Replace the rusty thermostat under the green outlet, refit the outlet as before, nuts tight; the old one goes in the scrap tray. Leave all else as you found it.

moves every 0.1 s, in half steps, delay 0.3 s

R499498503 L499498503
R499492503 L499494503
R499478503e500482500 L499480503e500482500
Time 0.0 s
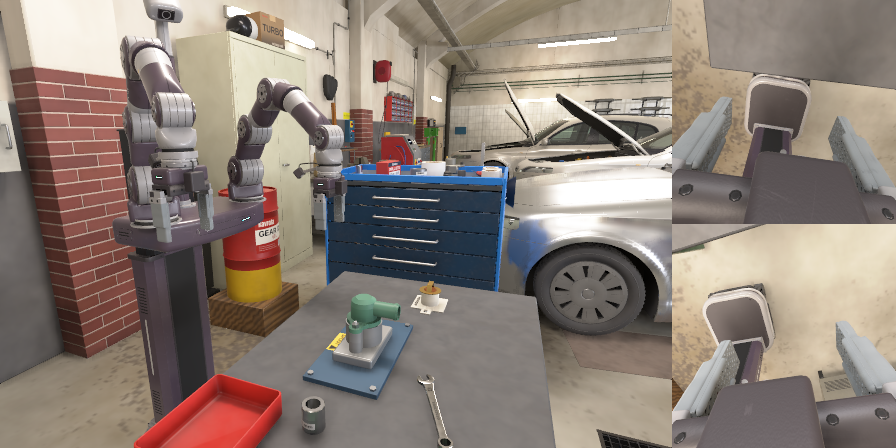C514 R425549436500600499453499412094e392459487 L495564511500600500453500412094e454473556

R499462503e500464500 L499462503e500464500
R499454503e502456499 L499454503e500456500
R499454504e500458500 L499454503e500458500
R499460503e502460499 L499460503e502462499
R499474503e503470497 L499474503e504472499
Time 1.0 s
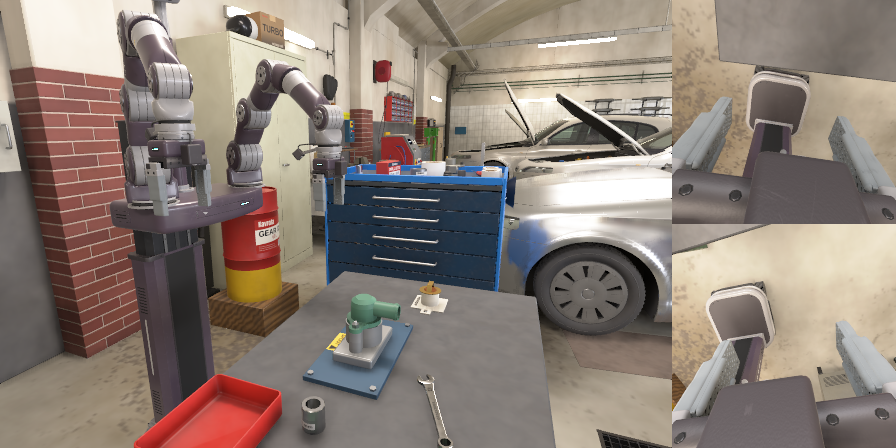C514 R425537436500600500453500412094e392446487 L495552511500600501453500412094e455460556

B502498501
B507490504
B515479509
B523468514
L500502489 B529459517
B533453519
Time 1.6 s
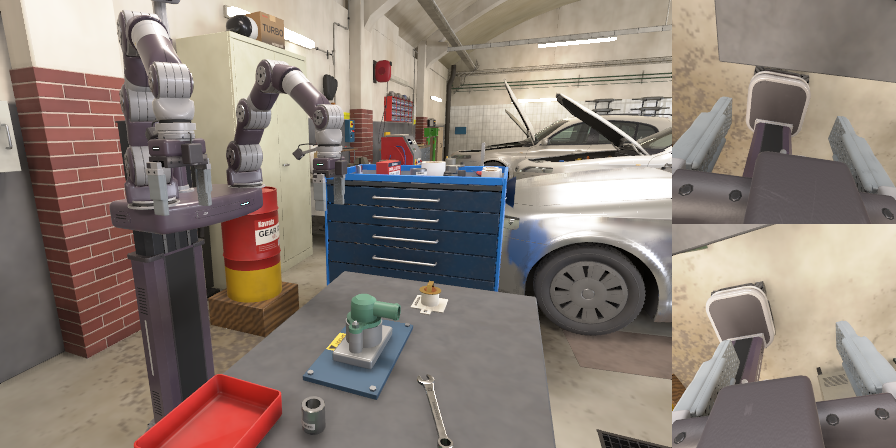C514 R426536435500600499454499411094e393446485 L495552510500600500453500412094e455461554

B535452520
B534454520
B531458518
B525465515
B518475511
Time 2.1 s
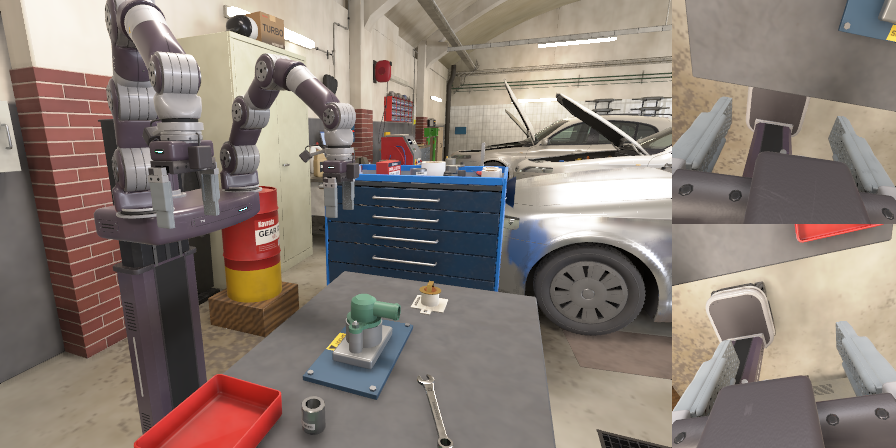C514 R438537410500600500459500409094e402446459 L502552489500600501459500409094e459461532

B509487506
B506495503
B513494506
B527487513
B540480519
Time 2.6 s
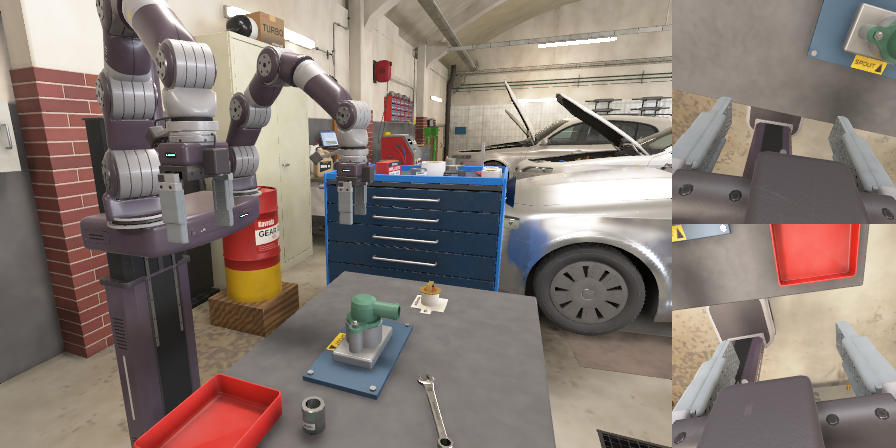C514 R449537392500600500464500407094e409446440 L509552474500600501464501407094e463460516

B547477523
B549476524
B546477522
B538481518
B525488513
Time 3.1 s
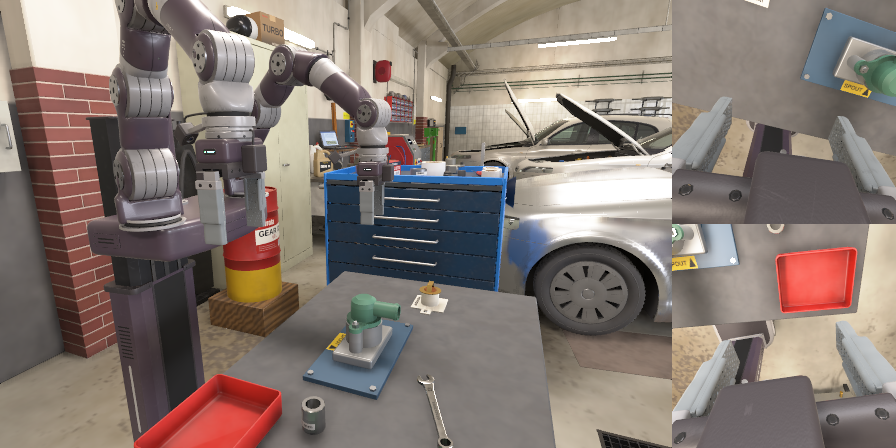C514 R468537383500600500469500405094e426446427 L523552469500600500469500405094e476461506

B511495506
hold
hold
hold
hold
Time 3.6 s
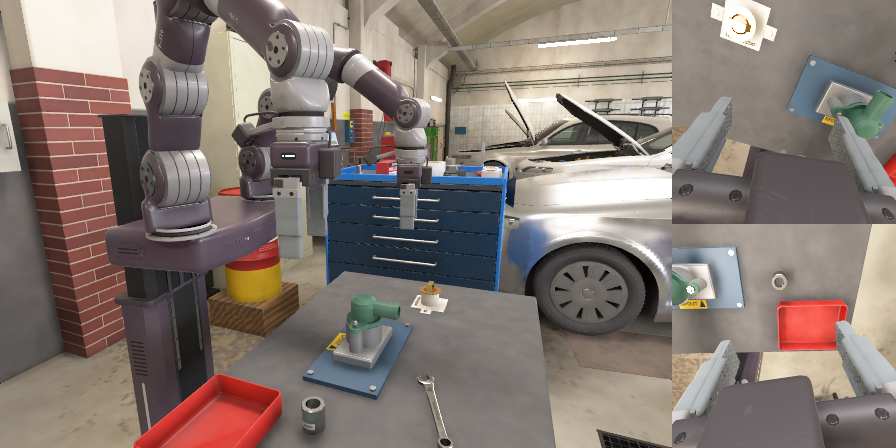C514 R489537373499600500475500403094e443446416 L539552462499600501474500403094e488460498

hold
hold
hold
hold
hold
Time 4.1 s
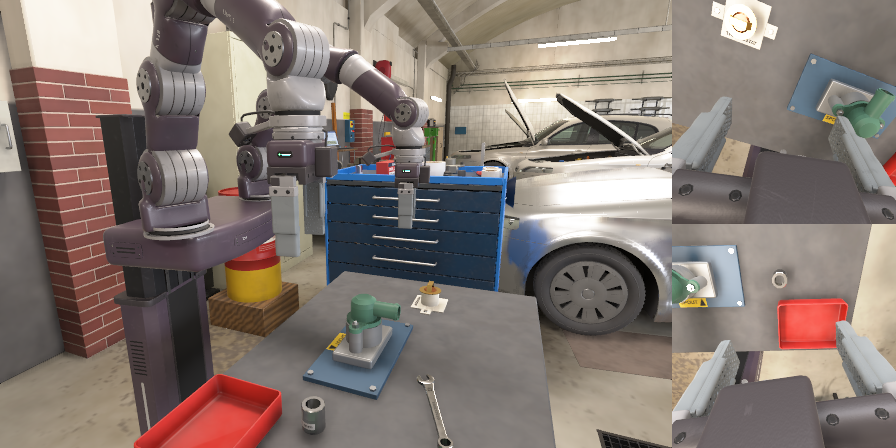C514 R488537374500600500475500403094e444446416 L539552462499600501474500403094e489461497

R505516519500492500460 L489514487500528500460
R514538540500482500460 L477528472500558500460
R522560560500466500460 L471532468500576500460
R525574576500450500500 L472528470500584500500
R529580585500440500500 L473528473498588501500
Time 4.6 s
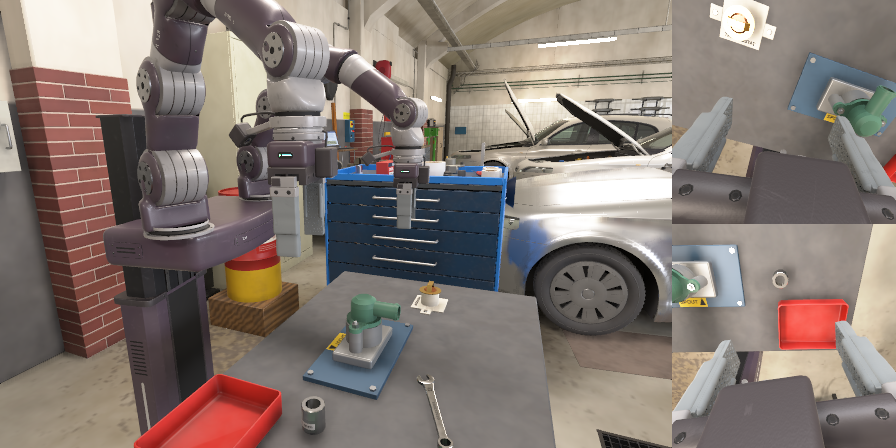C514 R489538375500600500477500403080e444446416 L538553461500600500466500406080e489461497

R529582587501434497500 L476526475498590501500
R529584587501434497500 L479524476500588500500
R529584585502438499500 L478524474499590498500
R526570573502452499500 L478526474498590501500
R521554558501468497500 L476526475498590501500
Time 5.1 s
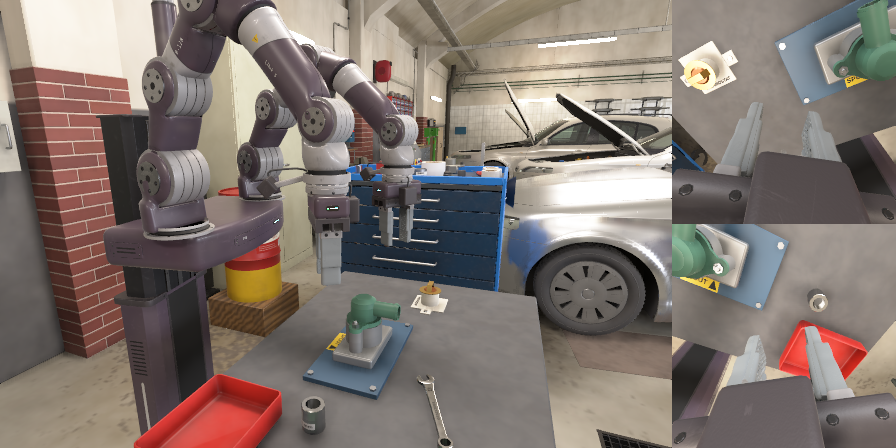C514 R497558394499600499524500403040e455451418 L530562453499600501409500458040e488464491

R510530535501484497500 L475526473500588500500
L472528470499588498500
L469532467497584499500
L471532468498574501500
L482520479500546500500
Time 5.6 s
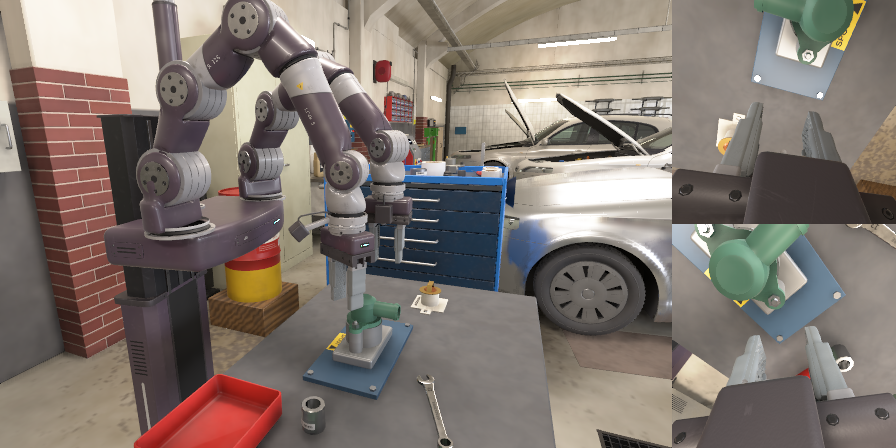C514 R504576411499600500558500419040e468459422 L525569445500600501409499541040e487468485

hold
hold
hold
hold
hold
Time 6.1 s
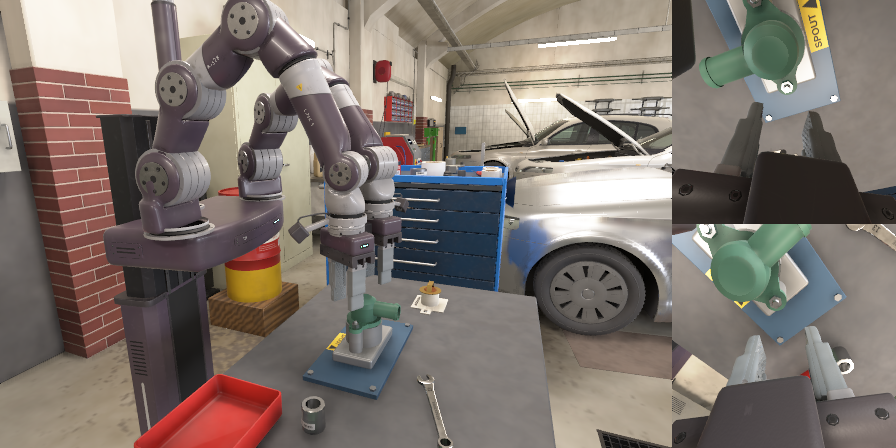C514 R504576411500600500559500419040e468459422 L519576439500600501442499581040e485472479

R497498503 L497496503
L498496505
hold
hold
hold
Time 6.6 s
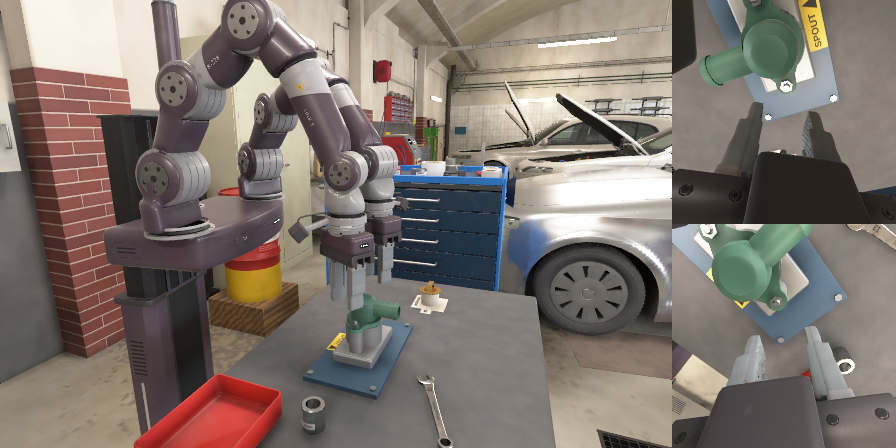C514 R504576411500600500559500419040e468459422 L519575439500600500441500581040e485472480

R506512511500500500480 L498518501500500500480
R511530519 L497538499
R511544517499498498500 L497552499
R505550509 L498554501497500499500
R499544504 L497544503
R497530503 L497528503
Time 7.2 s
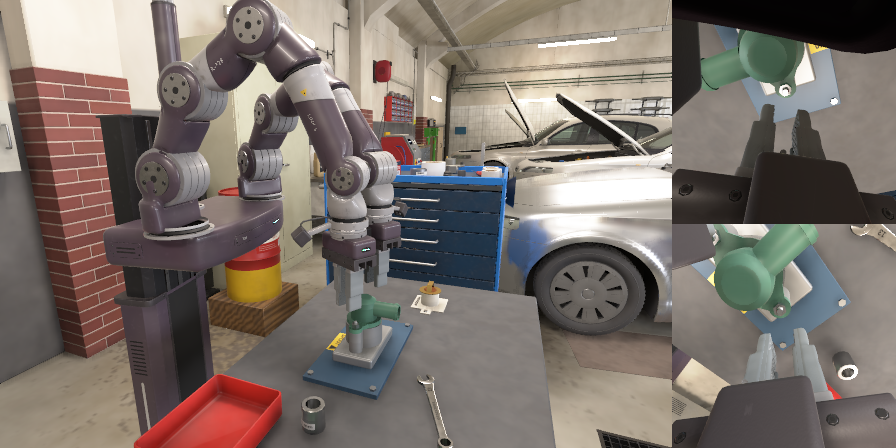C514 R505579413500600500559501419020e471462423 L519580439500600501441499581020e486475478

R496512501 L499512503
R496502501 L499502503
hold
R499498503498500501480 L499498503500500500480
L498498501
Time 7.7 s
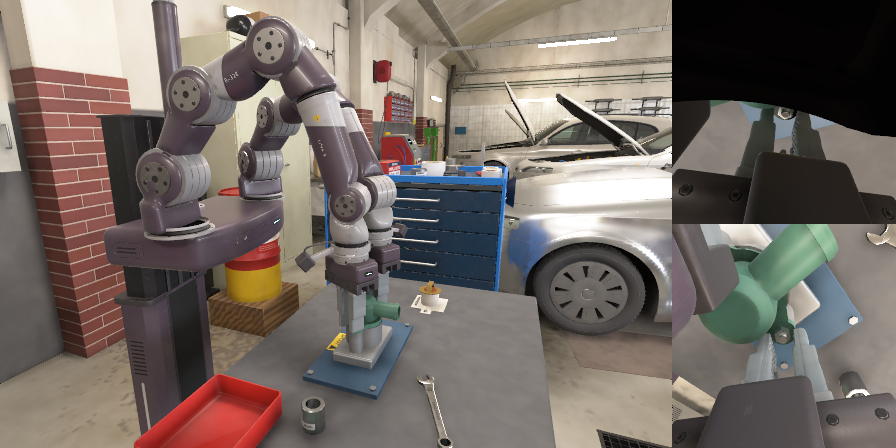C514 R506589414501600500559500419020e477469422 L519590439500600500441500581020e489481476

hold
hold
hold
hold
R502498499502452499500 L495498504500450500500
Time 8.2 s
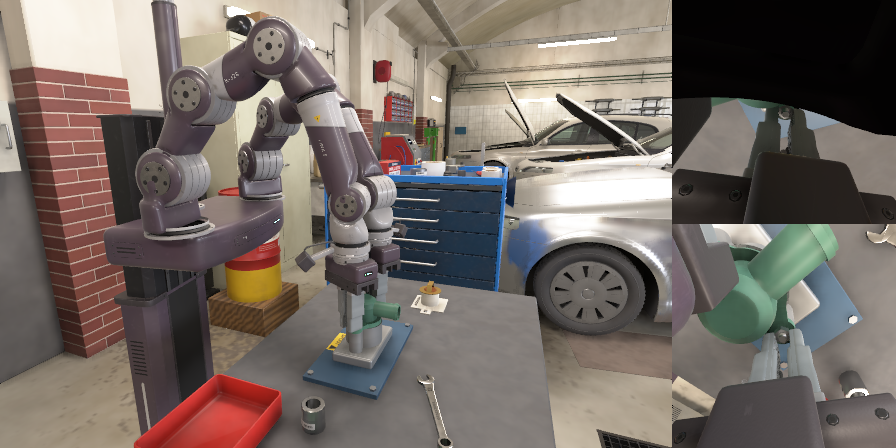C514 R506589414500600499559499419012e477469422 L519590439500600500441500581012e489481476

R508498497502402499500 L492498507500402500500
R508498499500386500500 L489498506498384501500
R509498501499384498500 L489498504498384501500
R510498503499384498500 L488498502498384501500
R510498505499388498500 L489498500498386501500
R508498505502406499500 L491498499498404501500
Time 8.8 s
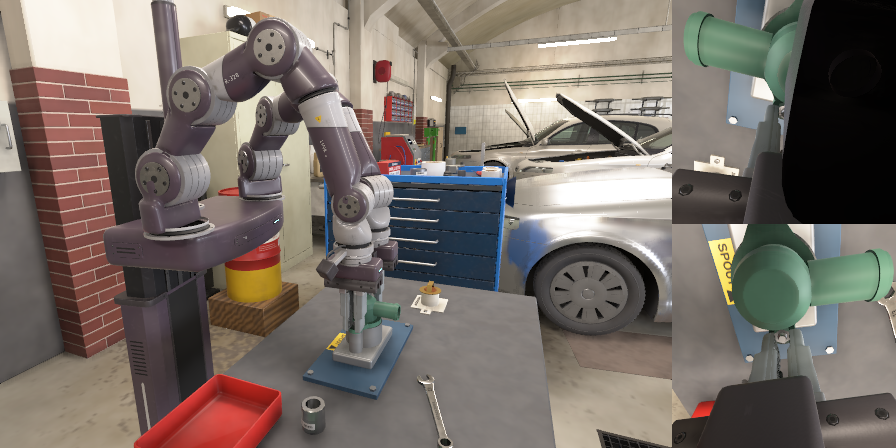C514 R507589413500600500597500476012e477469421 L517590440500600500403500525012e488480476

R505498507502430499500 L493498498500430500500
R502498506499462498500 L497498499500462500500
R501498504499488498510 L498498501498488501510
R499498503500498500506 L500498500498498501506
hold
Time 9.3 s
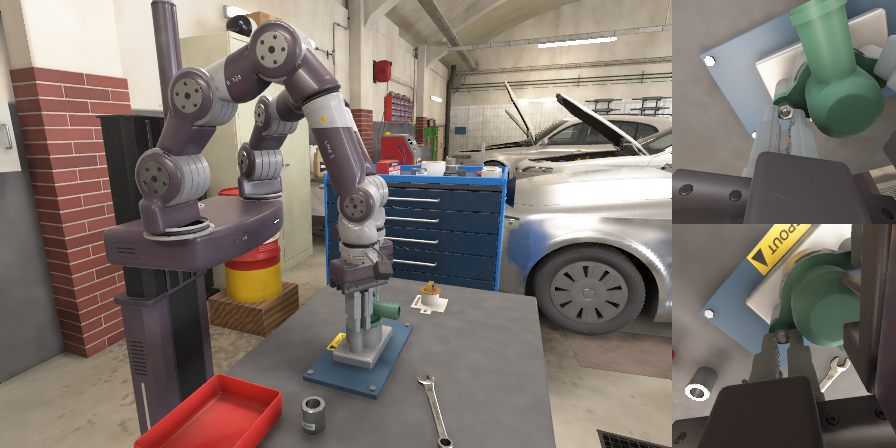C514 R509589414500600500582500557012e478470422 L515590440501600501418501443012e487479475

L498498501
R499498503500510500500 L499500503500510500500
R496498499500550500500 L501500504500550500500
R491498499499594498500 L506498504499592498500
R487498500499612498500 L508498505499612498500
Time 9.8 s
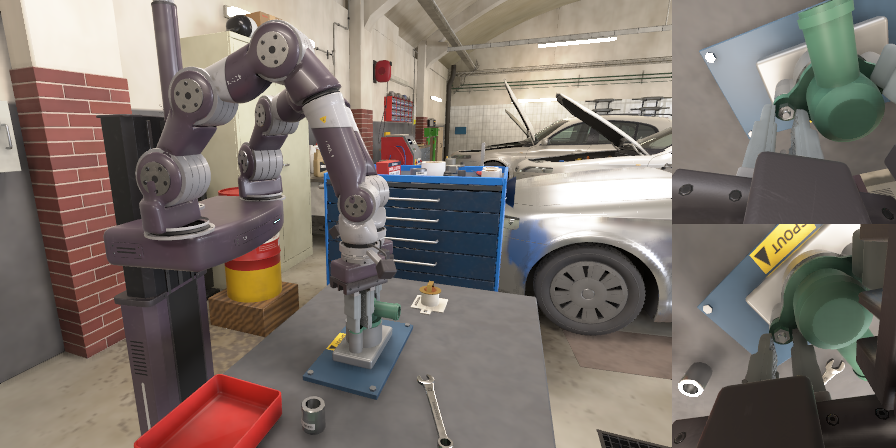C514 R509589414500600500581500559018e478470422 L515590439500600500419500442018e487479476

R488498502500614500500 L508498504500616500500
R489498504501616502500 L509498501500616500500
R489498506499616503500 L508498497499614498500
R490498508498616501500 L507498495499616498500
R491498510500612500500 L504498494500614500500
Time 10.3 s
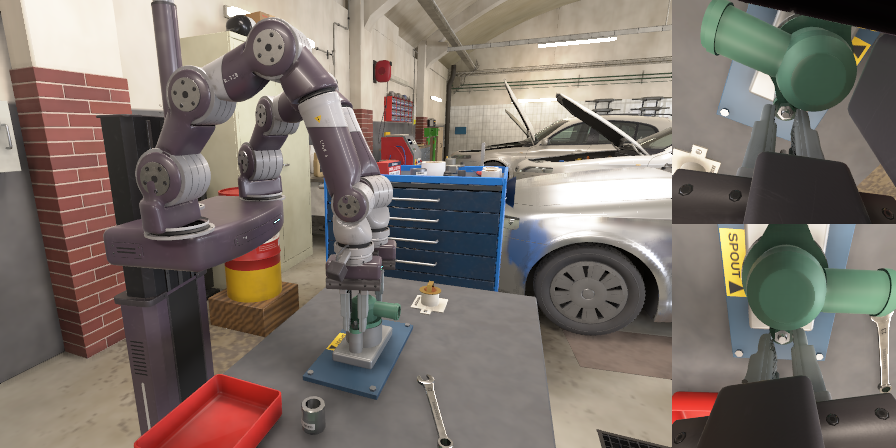C514 R507589413501600500596499472018e477469422 L517590440500600500404500529018e488480476

R493498509500604500500 L502498495500604500500
R496498508500588500482 L502498495499588498482
R498498507500552500500 L501498497499552498500
R498498505500518500500
R499498503
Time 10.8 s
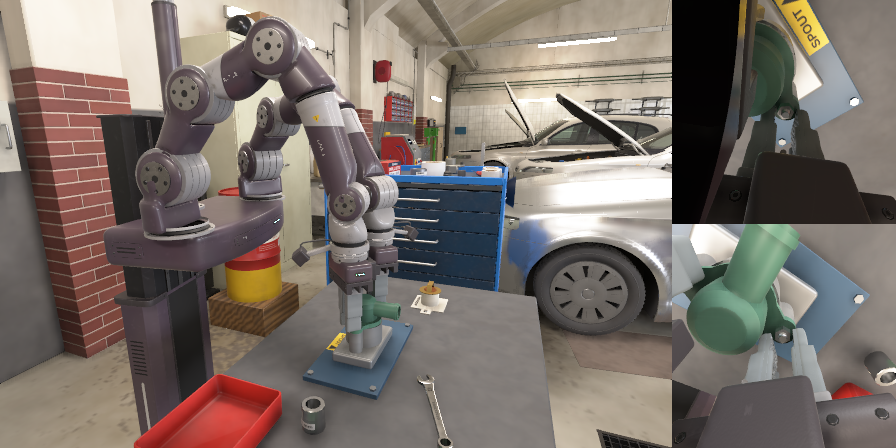C514 R505589415500600500525500403018e476468423 L519590438499600500475500597017e489481475

R498498501500492500500 L499498503500492500500
R499498498500450500500 L498498505500452500500
R502498495500406500500 L495498510500408500500
R504498494500388500500 L493498511500388500500
R507498495500384500500 L493498509500384500500
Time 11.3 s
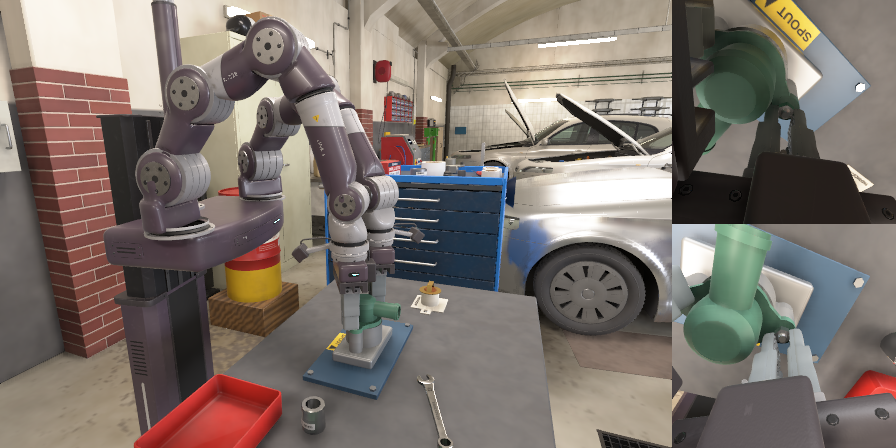C514 R505589415500600500517500401012e476468423 L519590438499600500483500599012e489482475

R508498497500384500500 L490498508500384500500
R508498499500386500500 L489498506500384500500
R509498501501386497500 L488498502500384500500
R510498503501386497500 L490498502498386501500
R508498505500396500500 L491498499498396501500
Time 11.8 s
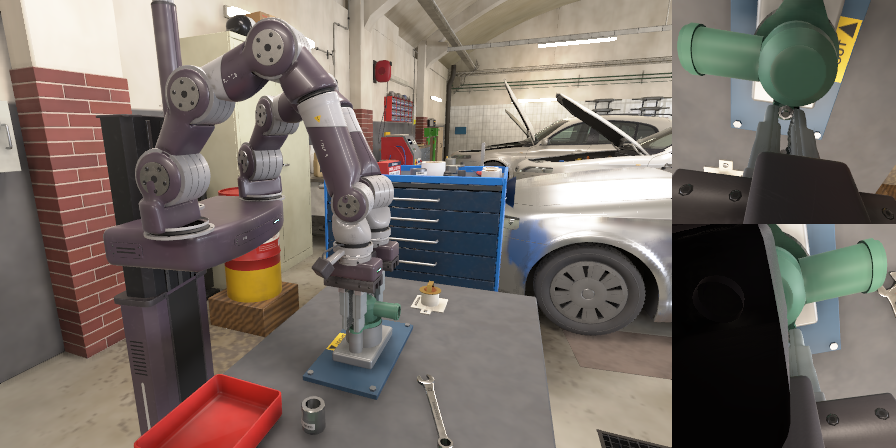C514 R507589413500600500594500467012e477469422 L517590440500600500406500533012e488480476

R506498506500412500500 L493498498498412501500
R504498505499448498500 L496498499500450500500
R501498504501482497510 L498498501500482500510
R501498502502498499506 L499498503498498501506
hold
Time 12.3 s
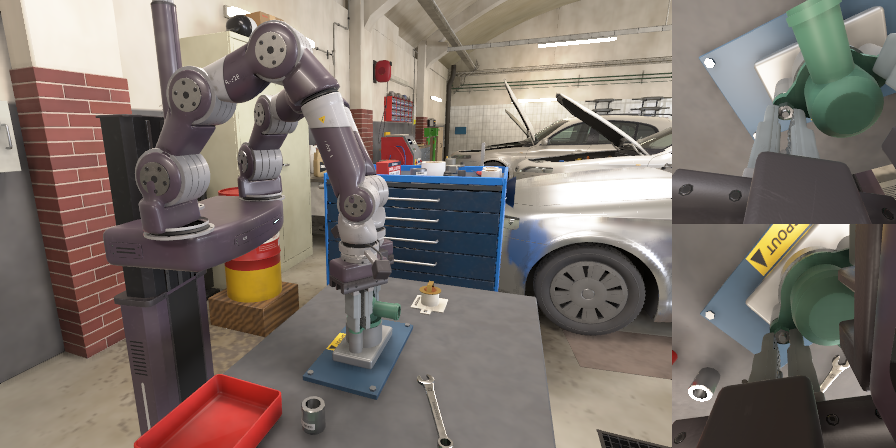C514 R509589414500600500583500556012e478470422 L515590440501600500417501444012e486480476

L498498501500500500500
R497498503499508498500 L498500501500508500500
R492498501498550501500 L501500504500550500500
R489498500498594501500 L505498507500592500500
R489498500500612500500 L508498505500612500500
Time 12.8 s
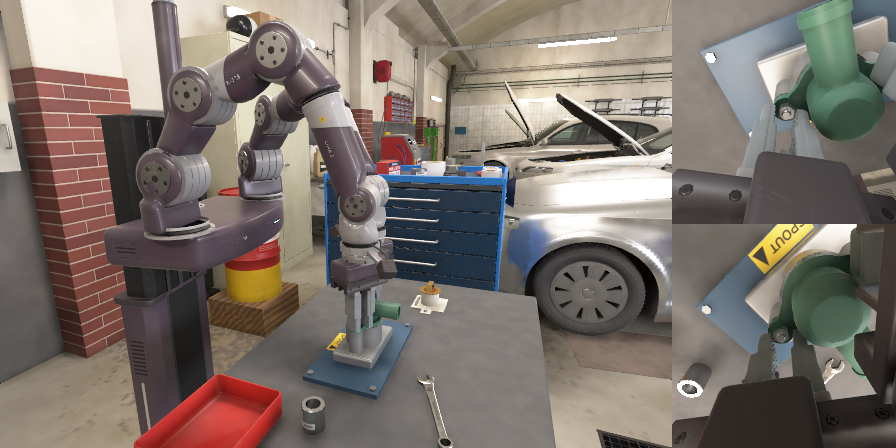C514 R510589414500600501581500558018e478470422 L515590439500600500418500442018e486479476

R489500500500614500500 L510498503499616498500
R488500502498616501500 L508498499499616498500
R488498507498616501500 L508498497499614498500
R491498510500616500500e505494502 L507498495500616500500e504506499
R493498509500614500500 L506498494502614499500
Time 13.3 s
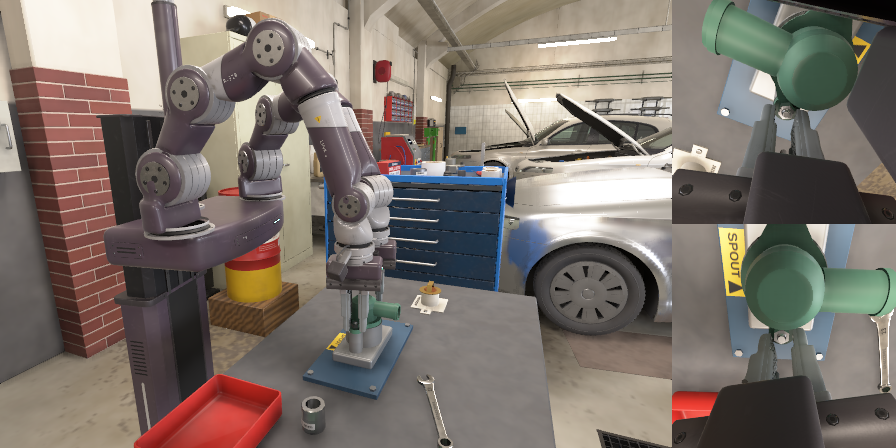C514 R507589413500600500592500462018e477469422 L517590440500600499408500539018e488480476

R493498509500604500500 L504500494499604498500
R495498508500586500482 L501500496499588498482
R498498507500552500500 L499496498500552500500
hold
R499498503
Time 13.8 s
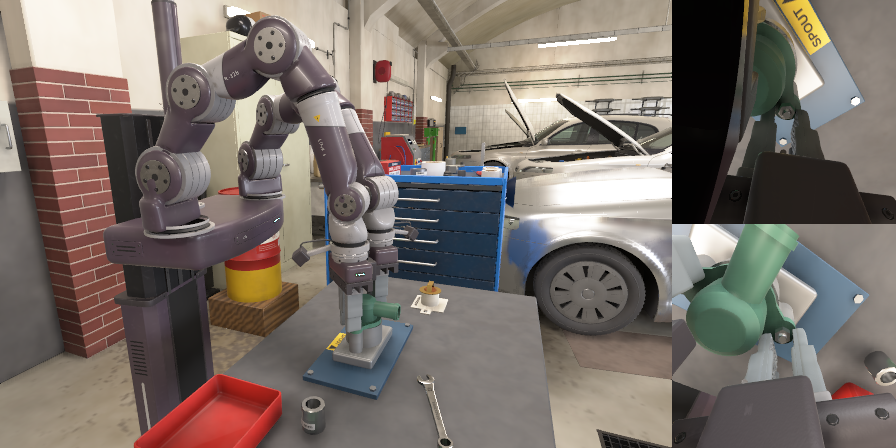C514 R505589415500600500525499403018e477468423 L519590438500600500476500597018e489482476

R498498501500492500500 L499496503499490498500
R499498498500450500500 L498496505499450498500
R502498495500406500500 L495496508498408501500
R504498494500388500500 L493496509498388501500
R507498495500386500500 L491496510500384500500
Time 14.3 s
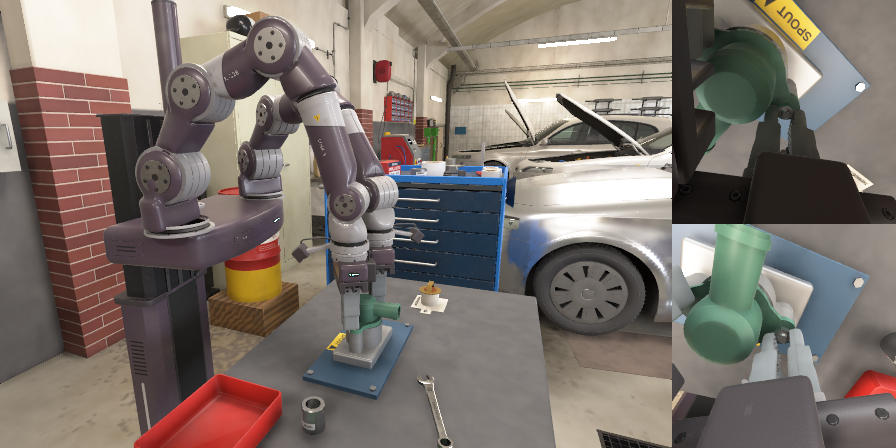C514 R505589415500600500518500402012e477468423 L519590438500600500482500598012e488482475

R508498497499384498500 L489496506500384500500
R508498499499384498500 L489496504498384501500
R509498501501386497500 L488496502498384501500
R510498503502388499500 L489496500498386501500
R508498505500396500500 L491496499498396501500
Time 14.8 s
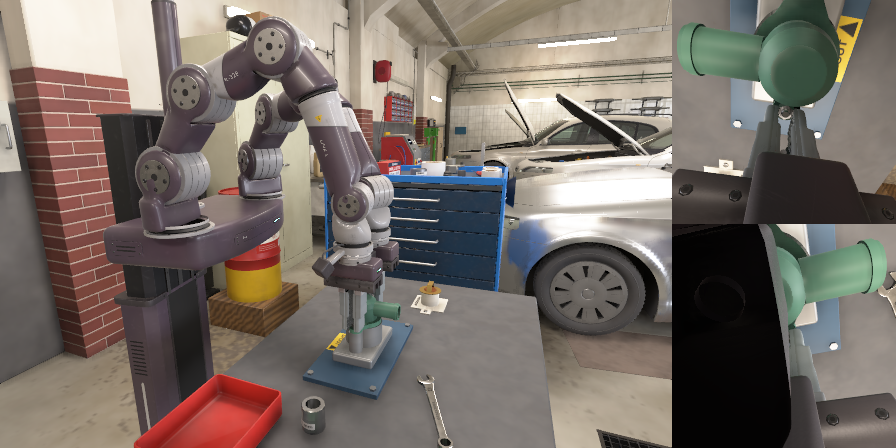C514 R507589413500600500595500467012e477469422 L517590440501600500406500534012e488480476

R506498506499412498500 L493496498498412501500
R504498505499448498500 L496496499498448501500
hold
hold
R499498503502500499500
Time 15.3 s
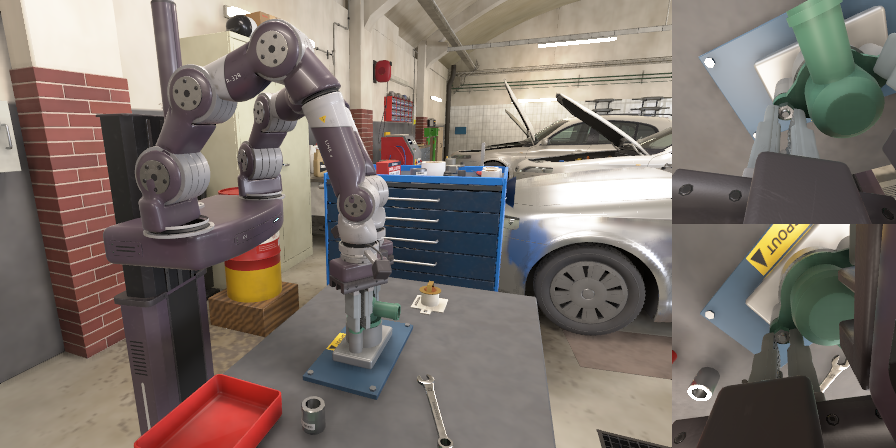C514 R509589414500600500583500556012e478470422 L515590440500600501417501444012e486480476

hold
hold
R499498503499500498510 L501498502499498498510
R499498503499500498506 L501498502499498498506
R499498503500500500500 L498498501500500500500
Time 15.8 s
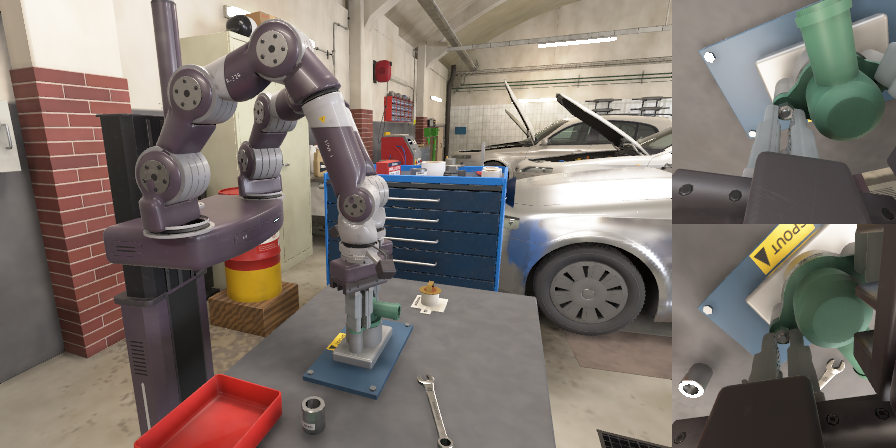C514 R509589414500600501581500559012e478470422 L515590440500600500418500442012e486480476

hold
R499498503500508500500 L499498503500508500500
R496498499500550500500 L501498504500550500500
R491498499498592501500 L504500505500594500500
R489498500498612501500 L508500505500612500500
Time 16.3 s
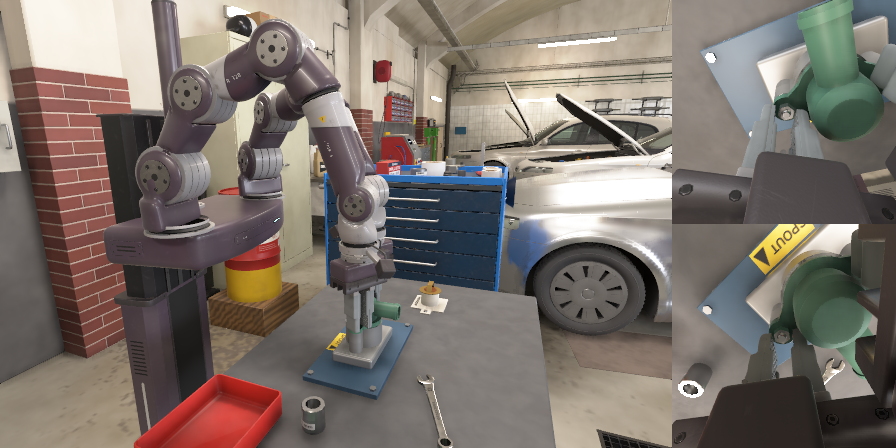C514 R509589414500600501581499558018e478470422 L515590439500600500418500442018e486480476

R488498502500616500500 L510498503500614500500
R487498505500616500500 L509498501499616498500
R487498505500616500500 L508498497499616498500
R490498508500616500500 L507498495500616500500
R493498509501614502500 L505498496500614500500
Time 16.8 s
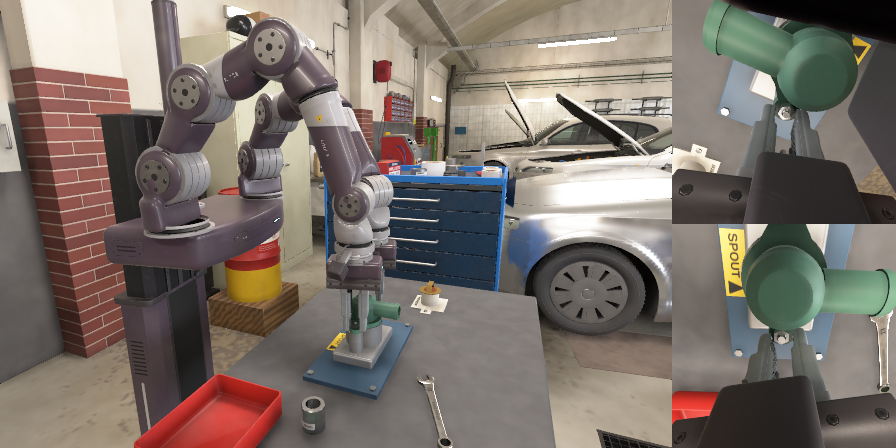C514 R507589413501600500596499472018e477469422 L517590440500600500404500528018e487480476

R495498508501604502500 L502498495500604500500
R495498508498588501482 L502498495499588498482
R496498508498550501500 L499498498499550498500
R499498504500518500500 L497498499500518500500
R499498503 L498498501
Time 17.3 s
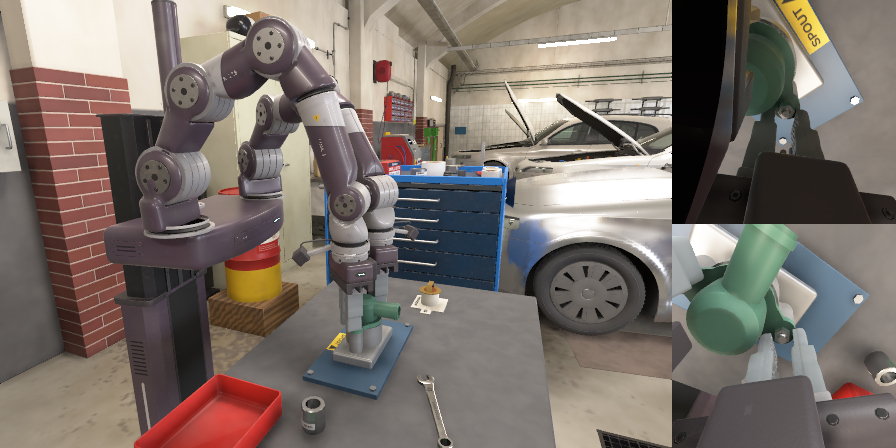C514 R505589415500600500525500403018e477468422 L519590438500600500475500597018e488482476

R499498503500492500500 L497498503498490501500
R501498497500450500500 L496498506498450501500
R502498495502406499500 L495498508500408500500
R504498494502388499500 L493498509500386500500
R507498495499386498500 L490498508500384500500
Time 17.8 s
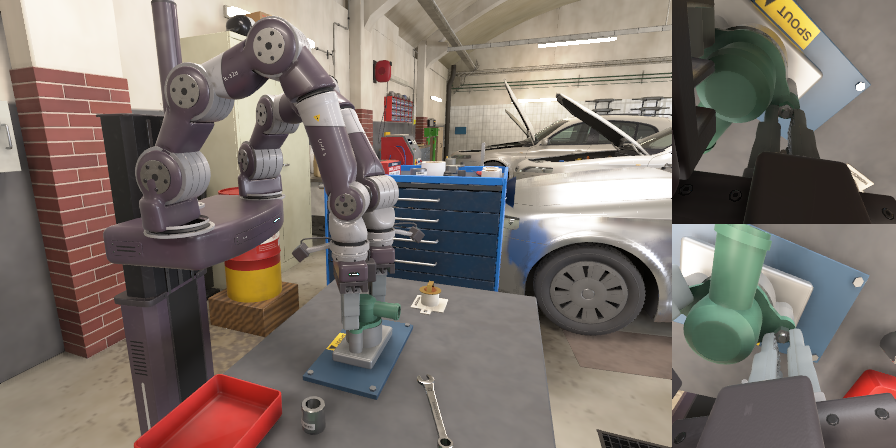C514 R505589415500600499517500401012e477468423 L519590438500600500483500599012e488482476

R508498497499382498500 L489498506498382501500
R510498498499382498500 L489498504498382501500
R509498501499384498500 L488498502498384501500
R510498503501388497500 L489498500500386500500
R508498505502396499500 L490498497500394500500
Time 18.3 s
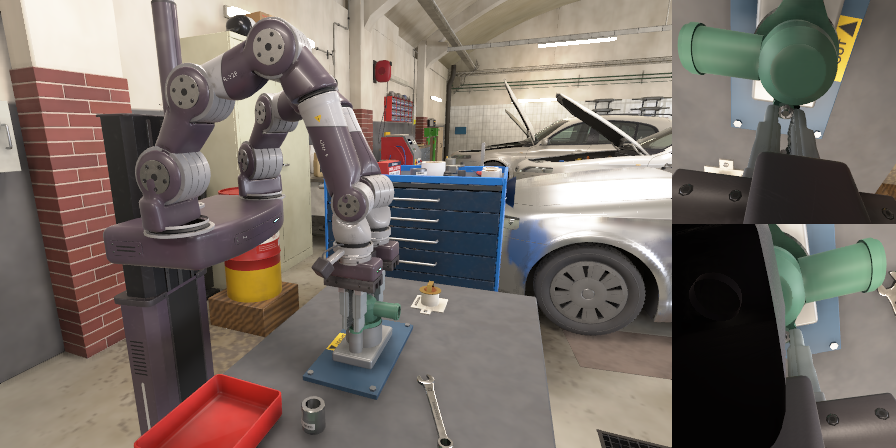C514 R507589413500600500595500467012e477469422 L517590440500600500406500534012e488480476

R506498506502412499500 L492498496498410501500
R504498505499448498500 L495498498498448501500
R501498504499484498510 L498498501498482501510
R499498503500498500506 L500498500497496499506
hold
